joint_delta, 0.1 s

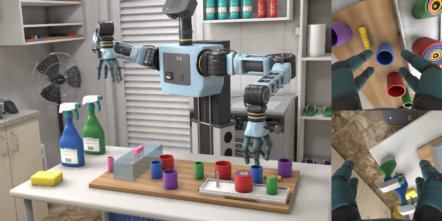R joints 112 52 -83 117 114 -105 -20, 373 -171 1168, 0 0 -100, 0 100 0, 112, tips 19 -66 131, 19 66 131, -19 66 131, -19 -66 131. L joints 90 115 -101 99 -92 79 -4, 263 605 939, 0 1 -100, 98 19 0, 48, tips 19 32 131, 19 -32 131, -19 -32 131, -19 32 131. Torso joints 735. Base. Camera 1339 1514 1414, -59 -78 -21, -79 61 -4

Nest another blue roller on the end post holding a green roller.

R500501500501500500500500 L496505487505505484495500t500500500i500500500m500500500r500500500 B500500500
